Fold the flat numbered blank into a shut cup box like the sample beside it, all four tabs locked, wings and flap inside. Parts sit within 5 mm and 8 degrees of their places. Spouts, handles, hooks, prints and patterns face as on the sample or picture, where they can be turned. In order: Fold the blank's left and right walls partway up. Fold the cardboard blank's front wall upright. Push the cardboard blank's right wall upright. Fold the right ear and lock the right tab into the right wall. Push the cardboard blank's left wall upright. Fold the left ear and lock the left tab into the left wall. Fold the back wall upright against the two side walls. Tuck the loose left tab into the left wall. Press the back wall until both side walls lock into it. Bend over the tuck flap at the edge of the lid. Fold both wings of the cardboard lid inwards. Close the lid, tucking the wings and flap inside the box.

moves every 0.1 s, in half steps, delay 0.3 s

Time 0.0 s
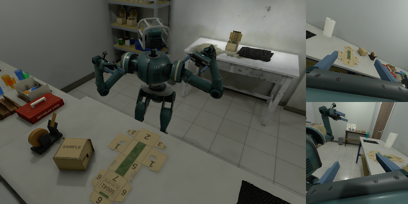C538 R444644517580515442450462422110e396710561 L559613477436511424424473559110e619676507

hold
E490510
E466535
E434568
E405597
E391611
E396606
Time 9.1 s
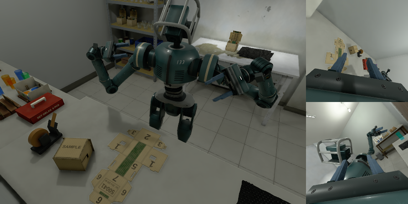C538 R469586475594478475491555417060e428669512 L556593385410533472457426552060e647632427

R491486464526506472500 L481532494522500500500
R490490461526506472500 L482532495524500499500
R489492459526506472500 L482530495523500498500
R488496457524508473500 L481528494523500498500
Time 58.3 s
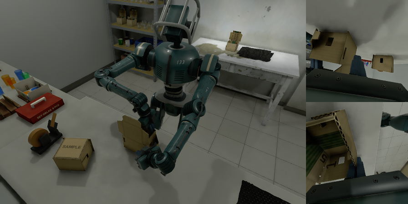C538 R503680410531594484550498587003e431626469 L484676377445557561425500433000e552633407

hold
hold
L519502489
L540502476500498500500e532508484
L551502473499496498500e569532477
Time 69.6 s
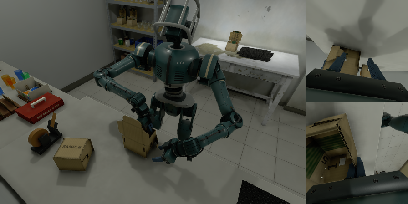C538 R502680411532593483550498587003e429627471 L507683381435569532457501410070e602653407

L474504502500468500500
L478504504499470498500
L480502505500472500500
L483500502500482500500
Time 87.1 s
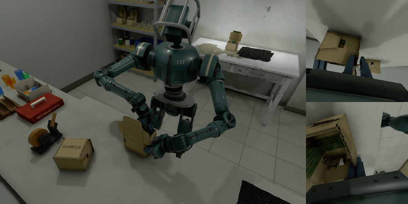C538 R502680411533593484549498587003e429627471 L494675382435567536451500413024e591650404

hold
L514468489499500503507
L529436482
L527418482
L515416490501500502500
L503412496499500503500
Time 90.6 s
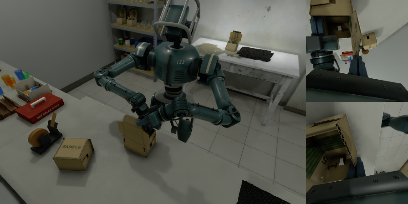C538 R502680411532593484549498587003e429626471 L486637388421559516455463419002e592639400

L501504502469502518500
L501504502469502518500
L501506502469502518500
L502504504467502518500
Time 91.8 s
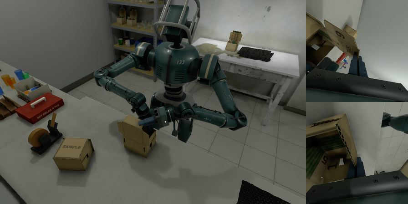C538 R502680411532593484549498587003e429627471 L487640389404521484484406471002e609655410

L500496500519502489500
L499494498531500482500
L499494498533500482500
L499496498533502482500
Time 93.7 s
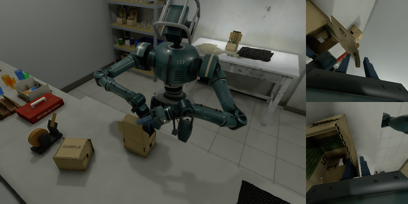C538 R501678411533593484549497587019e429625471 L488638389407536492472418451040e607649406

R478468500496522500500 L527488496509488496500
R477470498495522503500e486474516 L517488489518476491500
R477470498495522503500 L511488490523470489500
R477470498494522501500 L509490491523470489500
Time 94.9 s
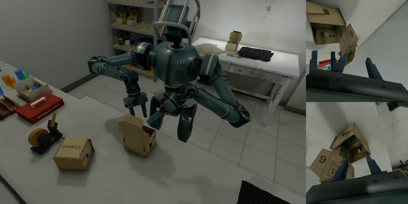C538 R485654412519591464581507559055e420612481 L498633387423557470491444417054e605641403

R471474490495524503500 L496508500523470489500
R472476487494522501500 L493510499523470489500
R468476484496522500500 L492512497523470489500
R469478482496522502500 L491514500523472489500
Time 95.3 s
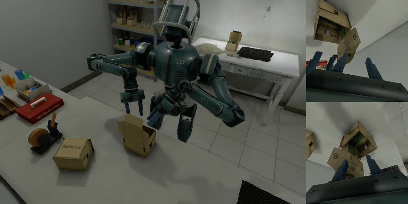C538 R479648410511590457589510543055e419609483 L497634386436568465507460409054e597638400

R467480478495522503500e503482501 L491516500522472489500
R465484475495522503500 L491516500522472489500
R467488474496518500500 L491514500520476490500
R475494476496512500500 L491512500514482493500
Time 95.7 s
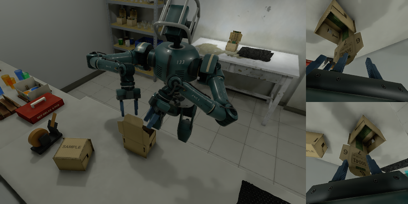C538 R472642406501588452596513526055e419606484 L495637386451580466527477407054e585634399

R487498486498506501500 L496508500507490496500
hold
R500498500 L500500500
L498500501500500500500
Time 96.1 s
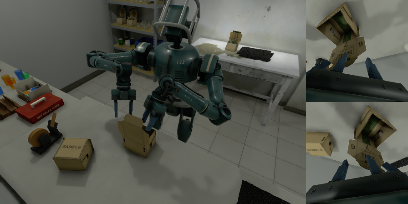C538 R466641401496587450598514516055e420605484 L494639386460586469539485409054e579633399

hold
hold
hold
hold
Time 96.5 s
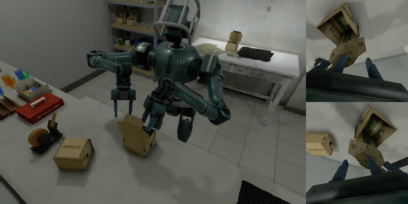C538 R466641401496587450598514516055e420605484 L494640386460586469539485409054e579633399

L500498500
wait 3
R498514492 L494514496
R499528485 L489528492
R499536480 L486534489502500499500
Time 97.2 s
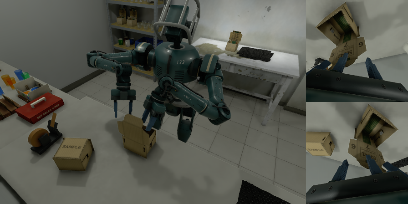C538 R466641401496587450598514516055e420605484 L494639386460586469539485409054e579633399

R500534482 L485532487
R499528485498500501500 L487528491
R499522489500504500492 L492522493501498502493
R498514496501514497500 L496514497505488506500
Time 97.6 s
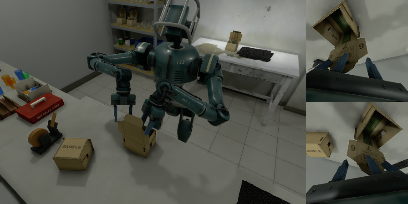C538 R466646398496587450598514516055e420607482 L491645384461587470539486409054e578635400

R499506503502526495488 L503508501512476510487
R500502509504532494500 L504504505515470513500e505510502
R503502510503534492492e510490488 L504506507515470513480
R502502508501534493500 L503506510515472513500
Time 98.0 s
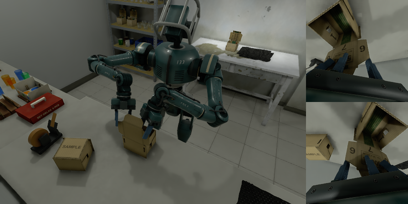C538 R466650396493587451599513509043e421609480 L490649383460587470545490411054e578638400

R504502507499534494492 L503506510517470512487
R505502506499534494500 L500504509517470512500
R505502506499534494491 L499504507517470512493
R504500505499534494500 L498502505515470513500
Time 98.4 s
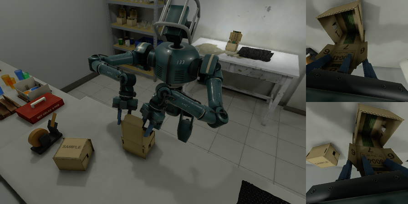C538 R466651398486588455598508484028e423608478 L491649385458586471563504423031e579640401

R504500503499534494493 L498502505515470513493
R503500501497534495500 L496500506517470512500
R504502500497532495500 L496498506517472512500
R503502501498520496500
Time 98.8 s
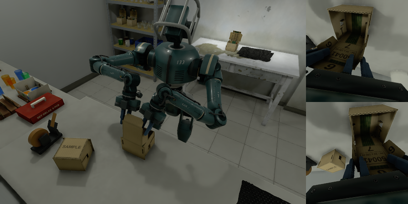C538 R467651400478589459590503457008e426608474 L491650386457586471579521443015e578645402

R502502499 L499500503504494503500
hold
R502500499500500500492
hold
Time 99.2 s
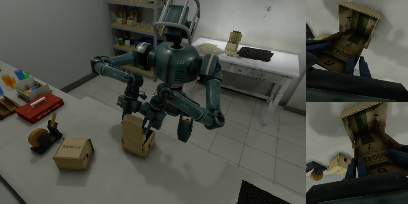C538 R467651400474589462583500444008e428608472 L491650387456586472585529455015e577646403

R502502499500498500500
hold
hold
hold
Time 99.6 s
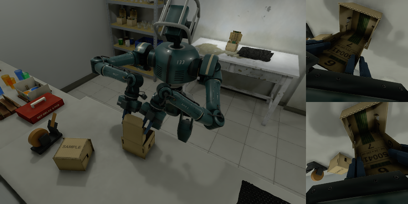C538 R467651400474589462582500443002e428608472 L491650387456586472585529456015e577646403

R500506496488500508500 L495504498486502509500
R496510493474500515500e493500508 L493508495474502515500
R496512493469500518500 L493510495469500518500
R496514491469500518500 L492510493469500518500
R496516491469500518500 L494512492469502518500
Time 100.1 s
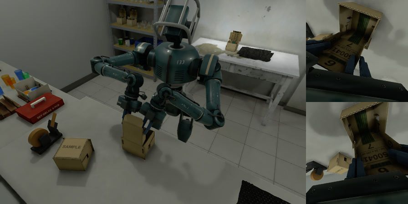C538 R467651400472587459583500444002e427608473 L490650387455583469584529455015e578647404

R496518491469500518500 L494514492469502518500
R495520489470500517500 L494516492469500518500
R494520487470500517500 L493516490469500518500
R494522487469500518500e506522490 L491518491467502518500
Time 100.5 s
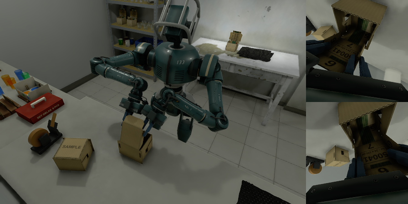C538 R466653398462570440583497444002e426610474 L489653385445568451581528448015e584653406

R494524487471498518500e508520489 L492518488469502518500
R494522487477494518500 L493516490472502516500
R493520490484488521500 L494516492478500513500e516524514
R493516490490488520500 L492512493481500511500
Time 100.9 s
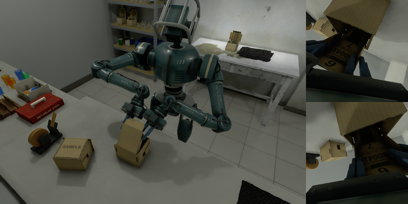C538 R465657396454548425583494445002e427615473 L488656383438547437577525442015e591660410

R494514492494488519500 L493512495484500508507
R496510493497492512500 L496508495491502504500
L497504499496502502500
hold
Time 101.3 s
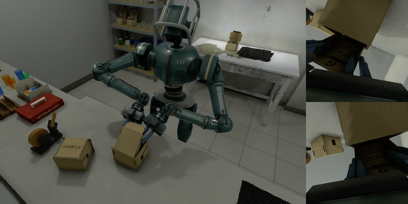C538 R464660394454529416587499451002e427618472 L487659381434529430575521438015e595665414

hold
hold
L515500517505502497500
L532498533509506496500
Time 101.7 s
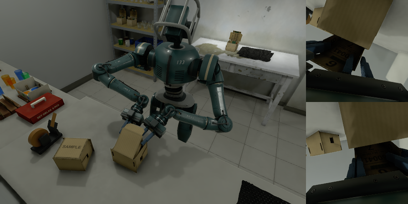C538 R463661393455525414589503454002e427619473 L487660380433524430574520436022e596667415

L540496541509508496500
L542494535508508494500
R498504501 L554480514514514491500e564452485
L564466493521520488500e581420474
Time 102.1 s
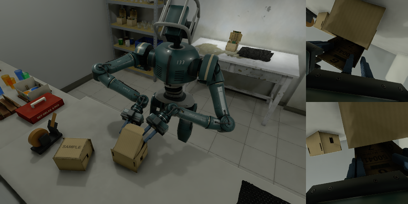C538 R463661393455525414589503455002e427619473 L491660385432528433573521435022e599666415

L540460481526522485500e555412467
L504462476528524484540e511426463
L469470473528524484540e474442461
L448482472528524484540
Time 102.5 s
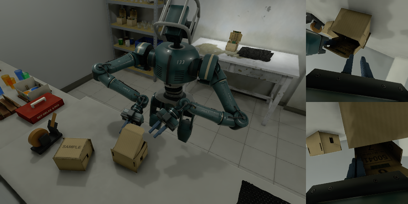C538 R463661393455525414589503455002e427619473 L502655387427541445567524429022e613657413

L428496471528524484540
L414508471526524485535
L405520470526524485500
L405530470526524485500
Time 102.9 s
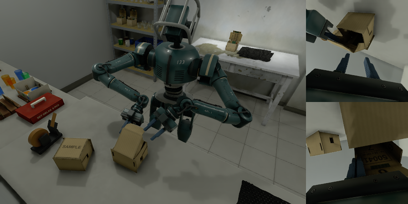C538 R463661393455525414589503454002e427619473 L495649381425558468557531424049e609644405

L414540473526524485500
L422546478524522486500
L441552484522520487500
L461552488522520487500
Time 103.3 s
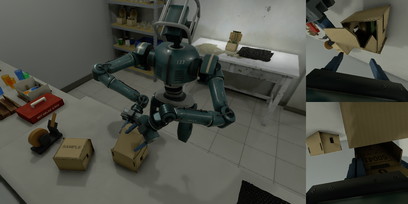C538 R463661393455525414589503454002e427619473 L475654375429570494547541422079e586639400

L478546495521518488500
L495530507515512490500
R497504499502500499514 L505516511508508494500
L505508506503504496500
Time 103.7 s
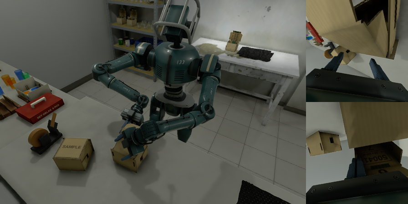C538 R463661393455525414589504454002e427619473 L464664372437576518539551423079e562635403

hold
R500500500 L500502500
hold
hold
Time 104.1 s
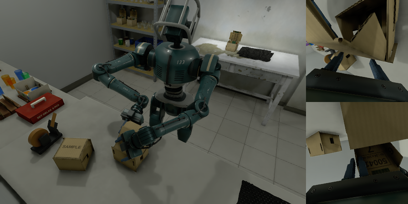C538 R463662393455526414589504455016e427619473 L464667374441577526536553424079e555633406

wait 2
R510498520
R520496541
R525494550e502502499
R526492549502502499484e507494492
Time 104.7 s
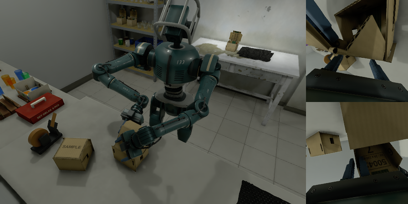C538 R463662393455526414589504454016e427619473 L464667373441577525537553424079e555633406

R537480540508504494500
R548464526516506488500
R548456508523508484500
R543456497525510483500
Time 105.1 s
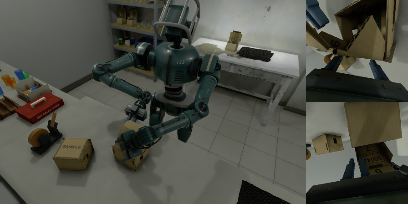C538 R468660403455526415589503454015e427619472 L464667374441577525537553424079e555633406

R538458486525510483500
R533462482523508484500
R524472477520506486500e524478481
R515484475514504489500
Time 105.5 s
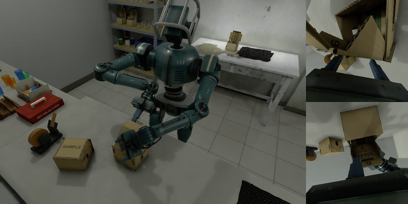C538 R479651405454546424586501449000e434615466 L464667374441577525537553424079e555633405

R507494483508504494500
hold
R500500500500500500500
hold
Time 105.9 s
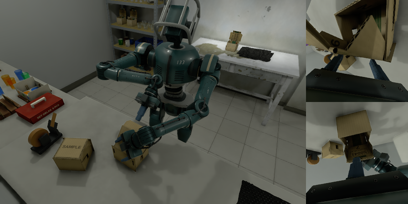C538 R483646401456559433584500445000e437612463 L464667373441577525537553424079e555633406

hold
hold
R497496495508500494500
R493492490517500489500
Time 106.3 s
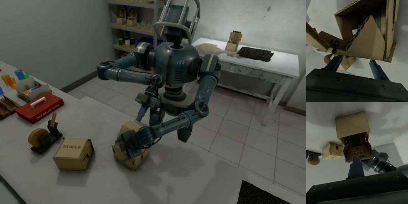C538 R484645400456560434583500445000e438612463 L464667374441577525537553424079e555633406

R492492488518500487500
R492496488518500487500
R490500485520500486500
R490506485517500489500 L500500500500502500500
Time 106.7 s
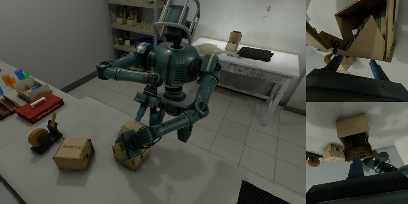C538 R483644398460569440583500445000e437611463 L464667374441577525537553424079e555633406

R497512495507500496500 L499498503502510499500
R505518506495500503500 L499496507502518499500
R508524512486500509500 L501498511502514499500
R509528514485500510500 L502500513
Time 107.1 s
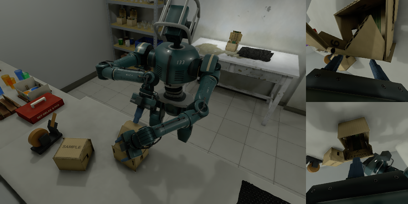C538 R481645396465578448583500444000e437612463 L464667373442577526536553423079e555633406

R509530514485500510500 L503504510
R506530513485500510500 L502504508
R504520507490500507500 L499504507
hold
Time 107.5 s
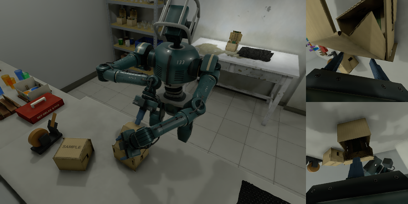C538 R483650398461571441583500445000e437614463 L464666376444577532530554421079e552631407

hold
hold
L500500500
hold
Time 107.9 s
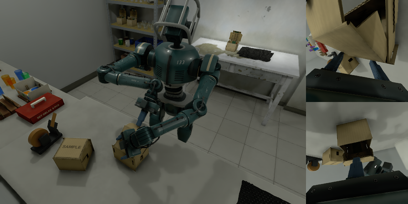C538 R484653400458566437583500445000e437617463 L464667377444577531530554421079e553632406

R497500499
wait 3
R497508495498502501500e503498496 L498502501500502500500
R494514492498504501500e505500496 L498502501500504500500
R494520492498504501500 L499502503
R494524492500502500500
R494526492 L501506502
